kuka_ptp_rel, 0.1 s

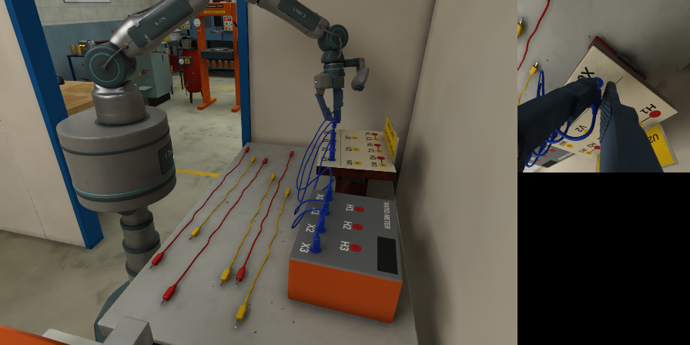R joints -5 52 69 -16 56 94, 735 2 192, 8 -22 -97, 98 18 4, 10. Torso joints 310. Base. Camera 503 -1032 532, -2 89 -46, 100 1 -2

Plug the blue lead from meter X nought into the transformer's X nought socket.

PTP_REL {A1 0.01, A2 -0.09, A3 0.17, A4 -0.02, A5 -0.09, A6 0.03}
GRIP(0.2)
